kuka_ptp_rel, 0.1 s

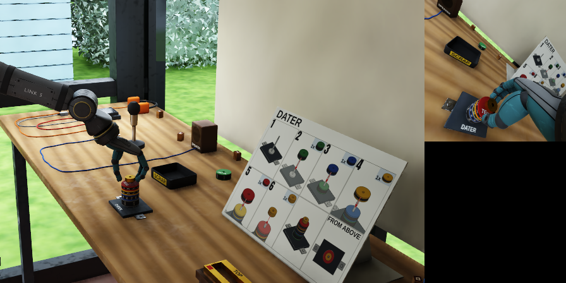R joints 43 6 6 104 2 34 -5, 441 -270 885, -1 1 -100, 83 -56 -1, 32, tips 12 17 105, 20 62 105, 6 61 105. Torso joints 370. Base. Camera -382 -1380 1459, 67 67 -33, 71 -70 4

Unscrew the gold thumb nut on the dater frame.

PTP_REL {A1 -3.64, A2 1.30, A3 -1.02, A4 -1.43, A5 -8.82, A6 4.90, A7 16.80}
GRIP(32.0)
